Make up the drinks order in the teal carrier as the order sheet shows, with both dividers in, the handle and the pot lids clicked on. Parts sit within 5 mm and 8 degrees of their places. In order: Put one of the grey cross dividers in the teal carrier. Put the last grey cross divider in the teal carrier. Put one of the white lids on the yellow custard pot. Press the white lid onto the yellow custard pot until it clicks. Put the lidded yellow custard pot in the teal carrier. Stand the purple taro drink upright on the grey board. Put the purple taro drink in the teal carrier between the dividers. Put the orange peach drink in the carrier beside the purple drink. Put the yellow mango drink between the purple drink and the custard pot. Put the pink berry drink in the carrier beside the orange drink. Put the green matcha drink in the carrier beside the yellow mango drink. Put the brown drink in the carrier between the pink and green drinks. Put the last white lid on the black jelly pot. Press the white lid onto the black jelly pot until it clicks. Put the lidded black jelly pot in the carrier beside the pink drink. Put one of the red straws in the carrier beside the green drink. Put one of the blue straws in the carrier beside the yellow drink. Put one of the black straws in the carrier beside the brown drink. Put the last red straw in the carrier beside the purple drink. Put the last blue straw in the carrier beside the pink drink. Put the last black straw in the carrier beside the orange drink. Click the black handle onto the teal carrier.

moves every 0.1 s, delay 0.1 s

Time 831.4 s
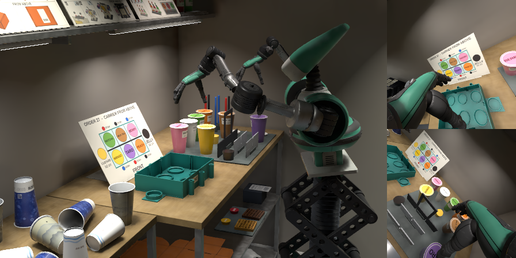C515 R568605858500600500400500509096t515488623i521606624m504606625r487607622l472604602e646619866 L494608760500600500600500492096t515512623i521394624m504394625r487393622l472396602e545588682

hold
B501504504
B504516515
B507531529
B510545542
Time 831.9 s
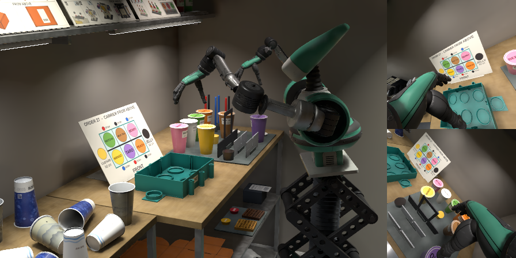C515 R564606854500600499400500506096t515488623i521606624m504606625r487607622l472604602e643619864 L493607754500600498600500495096t515512623i521394624m504394625r487393622l472396602e545588678

B511553551
B512557554
B511555552
B510548545
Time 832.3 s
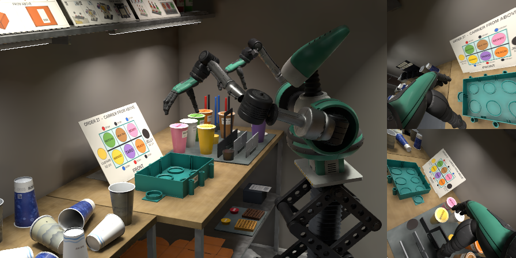C515 R541605818500600501400500491096t515488623i521606624m504606625r487607622l472604602e620619844 L486608709501600500600499510096t515512623i521394624m504394625r487393622l472396602e549588647

B507535534
B505520520
hold
hold
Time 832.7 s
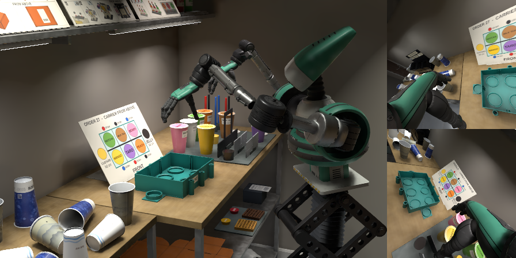C515 R532605798500600501401500483096t515488623i521606624m504606625r487607622l472604602e605619827 L486608684501600500598499518096t515512623i521394624m504394625r487393622l472396602e555588623

hold
hold
hold
hold
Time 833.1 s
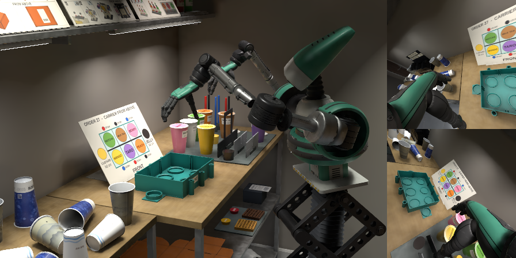C515 R532605799500600500401500483096t515488623i521606624m504606625r487607622l472604602e605619827 L486608686501600499598500518096t515512623i521394624m504394625r487393622l472396602e555588624

hold
hold
hold
hold
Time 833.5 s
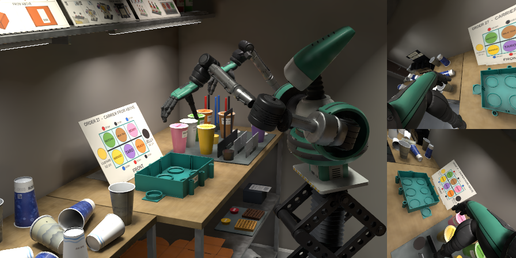C515 R532605799500600500401500483096t515488623i521606624m504606625r487607622l472604602e605619827 L486608686501600500598500518096t515512623i521394624m504394625r487393622l472396602e555588623

R500499499 L500499499
R501496499 L501496499
R501491500e493498500 L501490500e504488500
R501485501e492493500 L501484501e507479501
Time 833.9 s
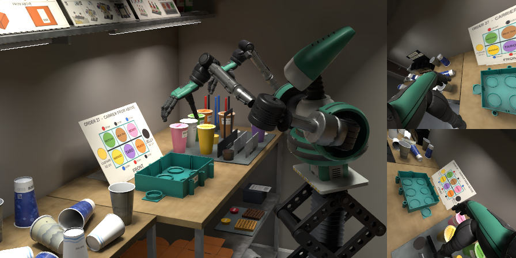C515 R532604799500600500401500483096t515488623i521606624m504606625r487607622l472604602e605619827 L486607686501600500598499518096t515512623i521394624m504394625r487393622l472396602e555588624

R502479500500500501500e494486500 L502478501500500501500e508473502
R502477500e493483500 L502477500e507475503
R501473500e492480500 L501473499e507474504
R500476500e495479500 L500476500e506476504
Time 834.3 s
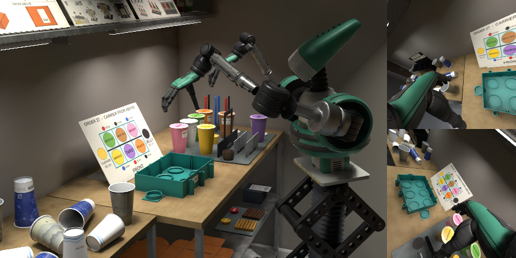C515 R532595799499600500401499483096t515488623i521606624m504606625r487607622l472604602e602614827 L486597686500600499598500518096t515512623i521394624m504394625r487393622l472396602e558578625

R500481500e498482500 L500482501e505479503
R500483500e499483500 L500484500e504480502
R500481500e499482500 L500481500e504479502
R500478500e499479500 L500478500e505476503
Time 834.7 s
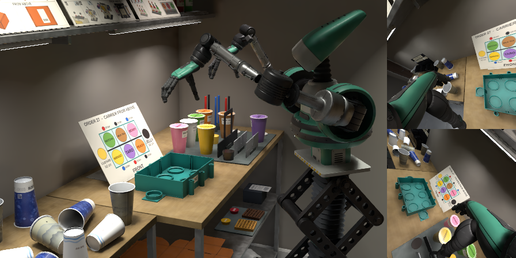C515 R532587799500600500401500483096t515488623i521606624m504606625r487607622l472604602e600606827 L486589686500600500598500518096t515512623i521394624m504394625r487393622l472396602e560568626

R500480500e500480500 L500481500e504478502
R500481499e500481500 L500482499e504479501
R500480499e500481500 L499481500e503479502
R500480500e499480500 L499479500e503478502
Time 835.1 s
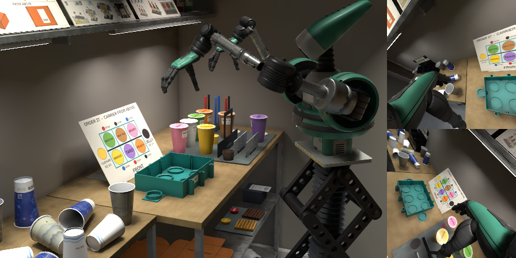C515 R532578799499600500401499483096t515488623i521606624m504606625r487607622l472604602e600598827 L486580686500600500598500518096t515512623i521394624m504394625r487393622l472396602e562559627

R500479500e499479500 L500479500e503477502
R500478500e498479500 L500479499e503477502
R500480500e498481500 L500481500e503479502
R499483500e499483499 L500483500e502481501
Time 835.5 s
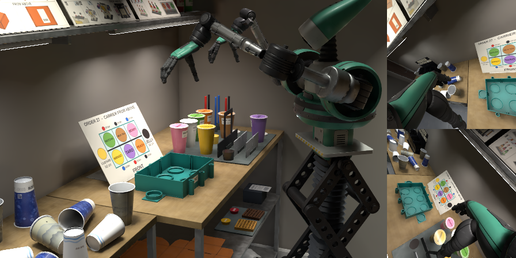C515 R532569799499600500401499483096t515488623i521606624m504606625r487607622l472604602e599589827 L486572686500600500598500518096t515512623i521394624m504394625r487393622l472396602e563550628

R499482500e499482499 L500481500e502480501
R500481500e498482499 L499481500e502479501
R500482500e498483499 L500482500e501479501
R500480500e497482499 L500481500e501479501
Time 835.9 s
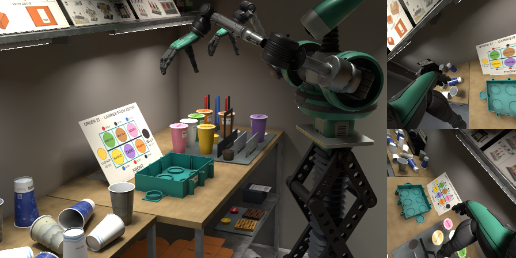C515 R532561799500600500401500483096t515488623i521606624m504606625r487607622l472604602e599581827 L486564686500600500598500518096t515512623i521394624m504394625r487393622l472396602e564541628

R500480500e496482499 L500481499e501478501
R500484500e496487498 L500485499500500499500e501481500
R500490500e496492497 L500490500e500485499
Re495497497 Le500491499
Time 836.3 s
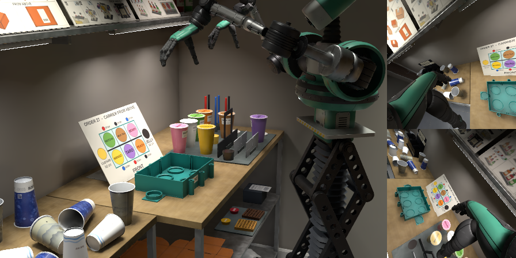C515 R532554799499600500401499483096t515488623i521606624m504606625r487607622l472604602e597575827 L486557686501600500598499518096t515512623i521394624m504394625r487393622l472396602e565533629

R500500500501500499500 L499500500
R500501500
R500498500500500500500
hold
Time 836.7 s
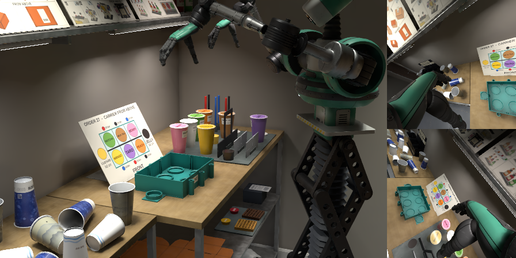C515 R532554799500600501401501483096t515488623i521606624m504606625r487607622l472604602e597574826 L486557686501600500598499518096t515512623i521394624m504394625r487393622l472396602e565530629

hold
Rr500499500
Ri501500500m501500500r500482501l500495503
Ri502500500r501452490l503467506
Ri502500500m502500500r502439461l507440489
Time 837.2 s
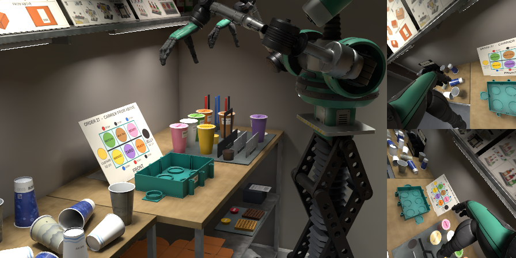C515 R532554799500600500401500483096t515488623i522605624m505606625r488582621l473592608e597574826 L486556686501600500598499518096t515512623i521394624m504394625r487393622l472396602e565530629

Rr502459450l507445459
Rr501485464l502473455
Rr501498482l501496474
Rl500501491
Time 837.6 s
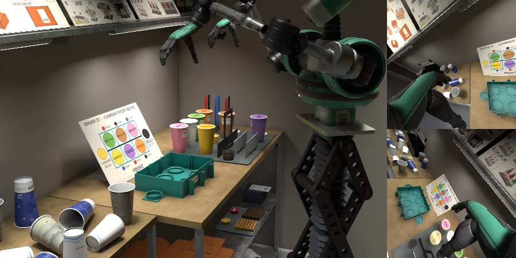C515 R532554799500600500401500483096t515488623i523606624m506606625r490540572l478538566e597574826 L486556686501600500598499518096t515512623i521394624m504394625r487393622l472396602e565530629

R500500500t500502501i500495501m500498500r500500495l501501496
R500506502499501500500t500507501i500489501m500492500
R500514505499503500500t500511501i500486501m500488500e507513498
R501526508498505501500t500513501i501488500m500488500e518522497
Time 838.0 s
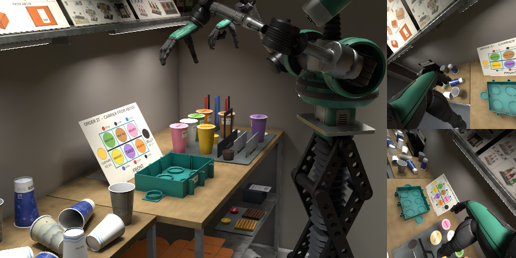C515 R532555800500600500401500484091t515493624i523596626m506601625r490540566l479539560e597575826 L486556686501600500598499518096t515512623i521394624m504394625r487393622l472396602e565530629

R503536512497508501500t500512500i501489500m500488500e528528495
R507547516496511500500t500512500i500489500m500488500e539531492
R510553518496513499500t500512500i500489500m500488500e542533487
R514555519497514496500t500512500i500488500m500488500e539533483
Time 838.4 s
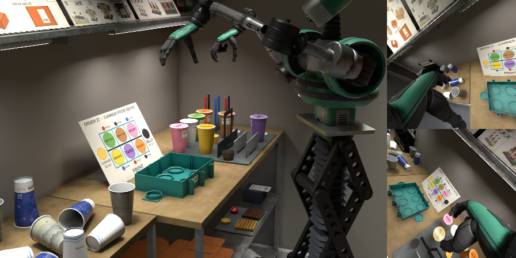C515 R533572805499600495400499497059t515509624i524581626m506585625r490540566l479539560e608586824 L486556686501600500598499518096t515512623i521394624m504394625r487393622l472396602e565530629

R516553520498515494500t500510500i500495500m500488500e533528481
R518550521499514492500t500509500i500494500m500495500
R520548521499512491500t500502500m500495500
R521545521499509491500t500503500
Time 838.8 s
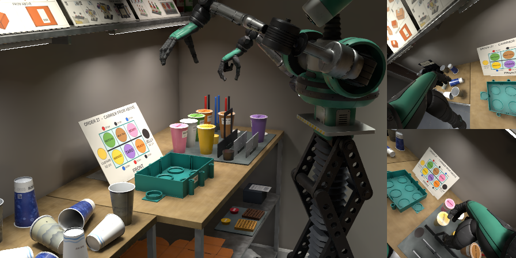C515 R541595814507599491402509517036t515521625i524572626m506573625r490540566l479539560e623598816 L486556686501600500598499518096t515512623i521394624m504394625r487393622l472396602e565530629

R522544520499507493500t500505499i499496499m500496499l500500499
R523543519499504497500t500501500i500500499m500499500
R524543518499502502500t500501500i500501500e534515469
R526542518501501506500
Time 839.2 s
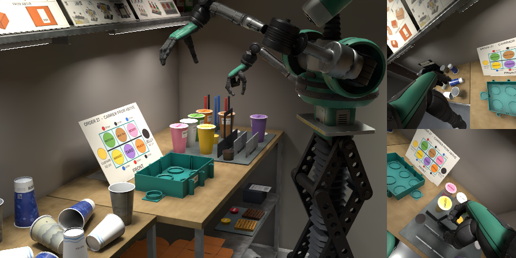C515 R552616823513598488405515526031t515524624i524569625m506570625r490540566l479539559e638606804 L486556686501600500598499518096t515512623i521394624m504394625r487393622l472396602e565530629

R529541517503501510500
R530536515505502511500
R530531512507503510500
R527524510508503507500
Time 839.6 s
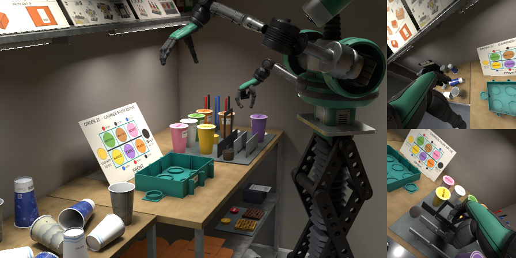C515 R562630829500600493404502528031t515524624i524570625m506570625r490540566l479539559e649611788 L486556686501600500598499518096t515512623i521394624m504394625r487393622l472396602e565530629

R524518508507503505500
R517512505505502503500
R511508502503502501500
hold
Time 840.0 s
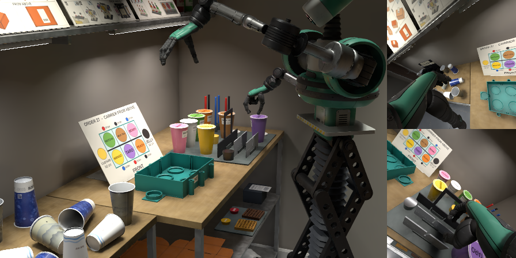C515 R571637832494600502405493531031t515524624i524570625m506570625r490540566l479539559e657613773 L486556686501600500598499518096t515512623i521394624m504394625r487393622l472396602e565530629

R501501500500500500500
hold
hold
R500501500
R500504500
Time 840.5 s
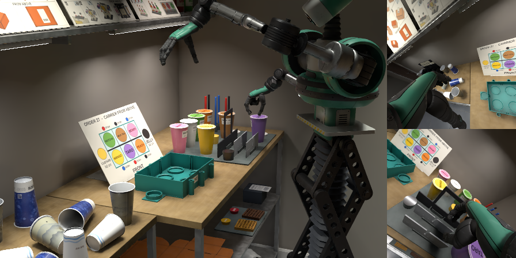C515 R572638832494600502405493532031t515524624i524570625m506570625r490540566l479539559e657613771 L486556686501600500598499518096t515512623i521394624m504394625r487393622l472396602e565530629

R500519500e502499495
R499535500e507495495
R500542500e508494497
R500541500e508493501
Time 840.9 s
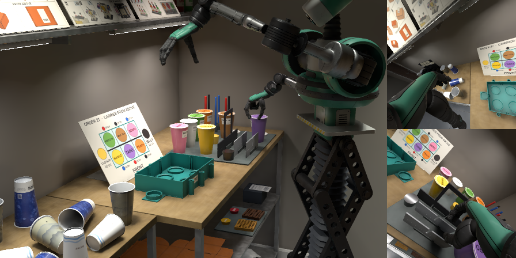C515 R571645832494600502405493532031t515524624i524570625m506570625r490540566l479539559e658612770 L486556686501600500598499518096t515512623i521394624m504394625r487393622l472396602e565530629

R500532500e505496501
R500520500500500501500
R500510500
R500504500
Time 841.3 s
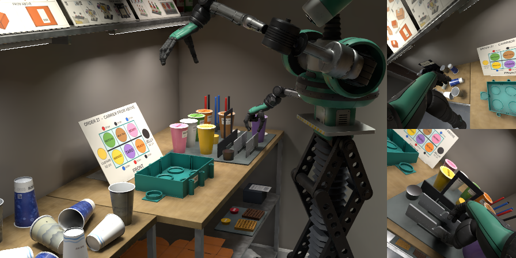C515 R571660832493600502405493532031t515524624i524570625m506570625r490540566l479539559e660611770 L486556686501600500598499518096t515512623i521394624m504394625r487393622l472396602e565530629

R500501500
hold
hold
hold
R499505500t500505500i500495500m500495500
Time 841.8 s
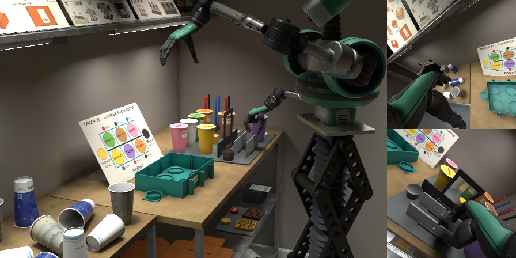C515 R571660832493600502405493531031t515524624i524570625m506570625r490540566l479539559e660611770 L486556686501600500598499518096t515512623i521394624m504394625r487393622l472396602e565530629

R499512500
R498518499500501500500t500505500i500495500m500495500
R499520499t500504500i500495500m500495500
R499518500t500504500i500495500m500495500
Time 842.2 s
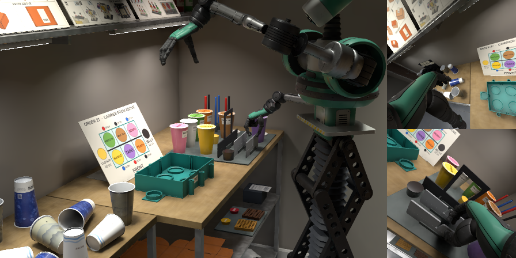C515 R571667832493600502406493532019t515530624i524564626m506563626r490540566l479539559e658612769 L486556686501600500598499518096t515512623i521394624m504394625r487393622l472396602e565530629

R500514500t500504500i500495500m500495500
R500508500t500504500i500495500m500495500
Rt499504500i500494500m500495500
Rt499505500i500494500m500494500
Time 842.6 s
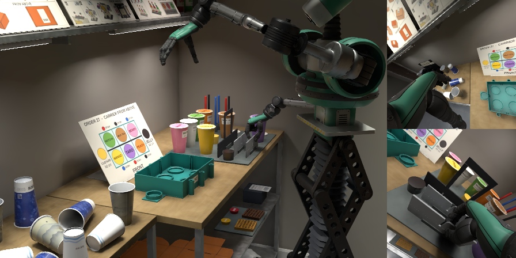C515 R571671832493600502406493532009t516534624i524558626m506558626r490540566l479539559e657613769 L486556686501600500598499518096t515512623i521394624m504394625r487393622l472396602e565530629

Rt500505500i500494500m500494500
Rt500505500i500495500
Rt501505498i499497498m500498498
Rt501513495i498494497m500495497r500501498l500500498
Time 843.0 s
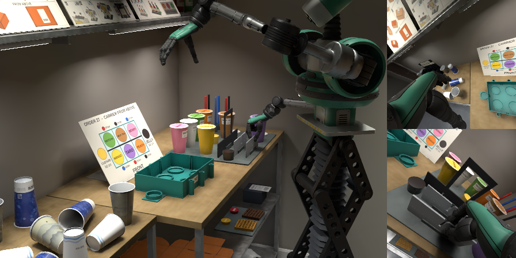C515 R571671832493600502406493532001t515537625i524553627m506553626r490540566l479539559e657613769 L486556686501600500598499518096t515512623i521394624m504394625r487393622l472396602e565530629

Rt502521491i497491495m499492495r500500497
Rt502521491i497489495m499491495r500500497l501500497
Rm499490495r500500497
R500497500r500500497l501501498
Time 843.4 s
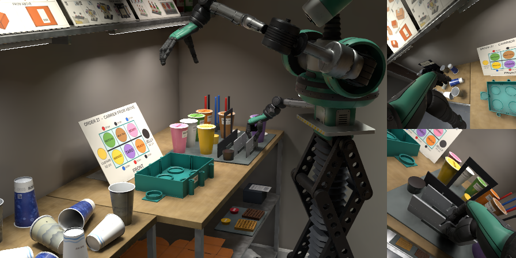C515 R571671832493600502406493532000t515539624i523553625m506552625r490540563l479539556e657613768 L486556686501600500598499518096t515512623i521394624m504394625r487393622l472396602e565530629

R500489500r500500497l501501498 L501500499
R499479499l500500498 L502500498
R496468495500499499500r500501497l500500498 L504499496
R491462489 L505499494
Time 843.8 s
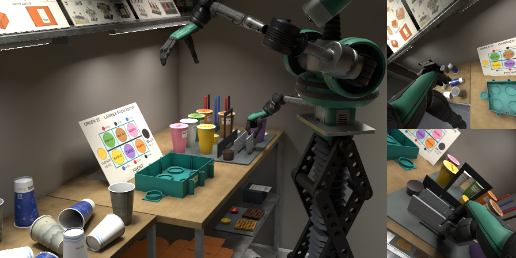C515 R570665832493600502406493532000t515539624i523553625m506552625r490540559l479540554e658612769 L486556686501600500598499518096t515512623i521394624m504394625r487393622l472396602e565530628

R479463477500497500500r500501498l500501498 L507499492
R467469465500495499500 L508500491
R460476458500493498500 L509500490
R457481456499492498500r500501499l500501499e486503525 L509500489
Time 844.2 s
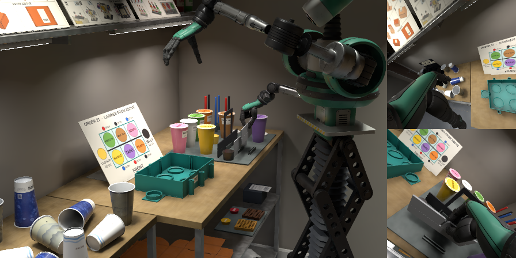C515 R560651821494600502404494527000t515539624i523553625m506552625r490541557l478541552e658612771 L489556682500600500598500518096t515512623i521394624m504394625r487393622l472396602e566530624

R456486455499491498500e486495540 L511500487
R457489454499490498500e477499540 L513500487500500500500
R458492454499488498500e465509531 L514500486
R457492454499486498500r499501499e456513525 L515500484
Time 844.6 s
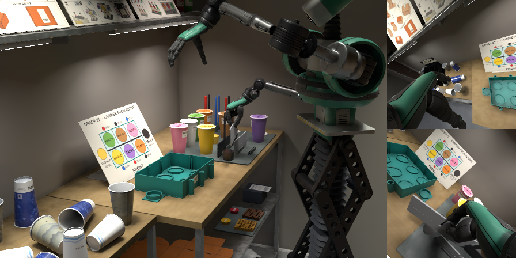C515 R542645802497600501401497514000t515539624i523553625m506552625r490542556l478542551e650613784 L494556677500600500598500518096t515512623i521394624m504394625r487393622l472396602e569530617

R456493454499485498500 L515499483
R456494454500484499500 L515499483
R456495455500482500500 L515500482
R457496455499481500500 L516500482
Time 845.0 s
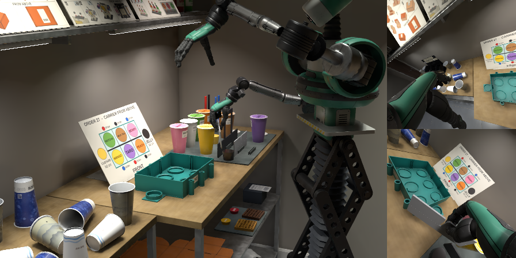C515 R521643780500600501401500488000t515539624i523553625m506552625r489543556l478542551e625618796 L501556669500600500598500518096t515512623i521394624m504394625r487393622l472396602e574532607

R458496456499480501500 L517499482
R459497456499479502500 L518500482
R460497458499478502500 L518500481
R461498460498478503500e452499491 L517500481
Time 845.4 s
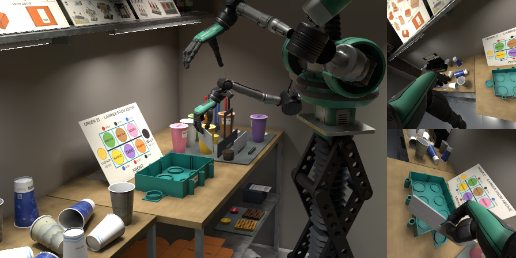C515 R504642762500600500409500459000t515539624i523553625m506552625r489543556l478542551e602617798 L509557662500600500598500518096t515512623i521394624m504394625r487393622l472396602e580533599

R463498462498478503500e455499486 L517499481
R465499463497478503500 L517499482
R466499465497479502500 L517499483
R467501466497479502500 L516500483
